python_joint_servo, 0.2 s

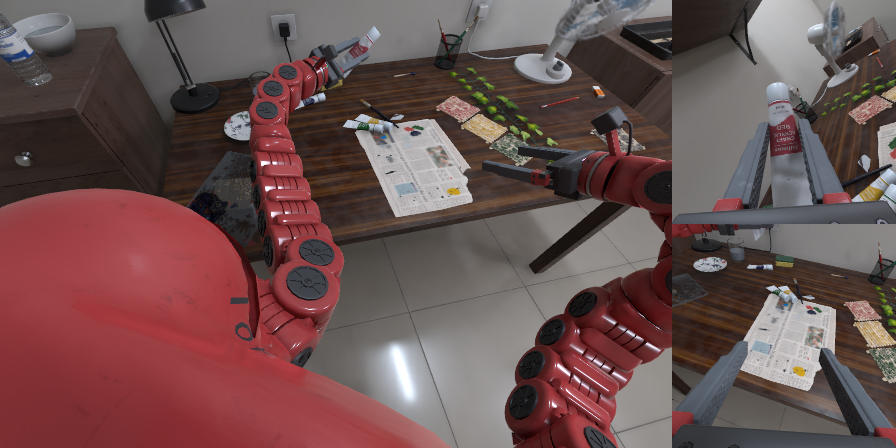R joints 18 18 -9 27 50 -39 155, 667 -7 230, 43 75 -50, 87 -50 0, 80. L joints -10 22 32 6 -76 20 -109, 828 411 258, 98 -21 1, -17 -80 -58, 31. Torso joints 508. Camera 145 40 613, 48 31 -82, 54 -84 0
right.servo_j([0.311, 0.310, -0.153, 0.464, 0.868, -0.686, 2.708])
right.gripper.move(0.080)
left.servo_j([-0.177, 0.389, 0.554, 0.113, -1.332, 0.344, -1.907])
left.gripper.move(0.031)
torso.move(0.508)

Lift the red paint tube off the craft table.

right.servo_j([0.310, 0.310, -0.153, 0.464, 0.867, -0.686, 2.708])
left.servo_j([-0.013, 0.353, 0.530, 0.171, -1.279, 0.407, -1.929])
left.gripper.move(0.024)
